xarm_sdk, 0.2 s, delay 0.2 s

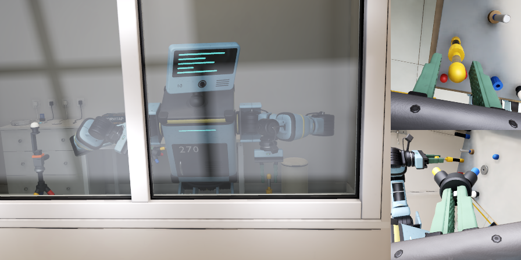R 521 -148 296, -2 90 -44, 43 -39 -81, 6. L 436 308 148, 9 1 -100, -1 -100 -1, 38. Base. Camera 2051 221 643, -98 -12 -17, -11 99 -4
right.set_servo_cartesian([520.6, -147.5, 296.0, -118.2, -22.6, 12.7])
right.set_gripper_position(48)
left.set_servo_cartesian([435.7, 308.2, 147.7, -179.4, -5.2, -0.8])
left.set_gripper_position(290)
base.move(0.0, 0.0, 0.0)

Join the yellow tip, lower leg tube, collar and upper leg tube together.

right.set_servo_cartesian([520.5, -147.5, 296.1, -118.1, -22.6, 12.7])
right.set_gripper_position(0)
left.set_servo_cartesian([436.7, 308.3, 105.5, -179.3, -0.9, -0.8])
